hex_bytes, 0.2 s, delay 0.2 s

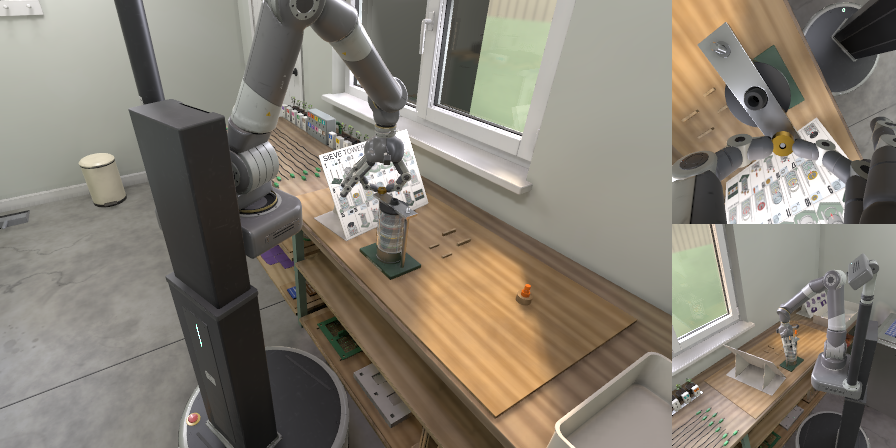R 137 551 1066, 0 100 0, -100 0 7, 22, tips 0 -25 157, 30 113 167, 0 20 159, -30 113 166. Base. Camera 780, 0 53 85, 100 0 0

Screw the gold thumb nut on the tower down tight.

7F88017FE7FF803D2DF4C8008107F58007BE8288007F47F58007C3829800800800
